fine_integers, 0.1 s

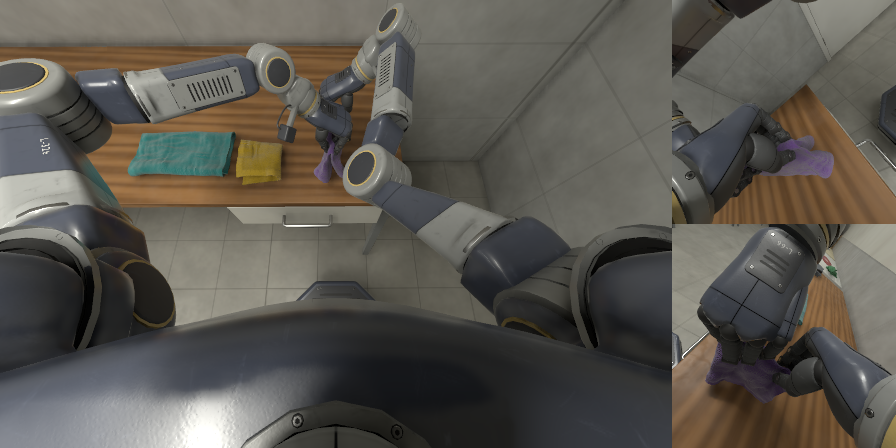R 573 6 952, -7 7 -99, 0 100 7, 2, tips 16 33 125, 21 52 126, 2 47 125, -13 47 122, -27 49 109. L 485 6 953, 9 3 -100, 1 100 3, 4, tips 15 -31 125, 22 -51 126, 2 -51 126, -13 -49 122, -28 -49 110. Base. Head 0 69. Camera 91 1 1446, 36 0 -93, 0 -100 0
57322,624,95211,41,-30702,-1108,203,1636,3284,12464,2117,5231,12622,212,4742,12539,-1253,4686,12183,-2711,4894,10942,48527,569,95255,123,30554,521,449,1494,-3127,12496,2175,-5076,12580,192,-5075,12615,-1330,-4852,12213,-2756,-4900,10952,0,0,0,-13,12011

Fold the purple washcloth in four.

57392,556,95254,43,-30715,-1087,0,1907,6730,10939,1880,2923,11595,481,3898,12026,-1253,4688,12187,-2702,4890,10942,48497,593,95178,98,30561,528,0,1870,-6781,10872,1850,-2983,11549,465,-3950,12042,-1278,-4752,12120,-2701,-4919,10928,17,1,1,-4,11992
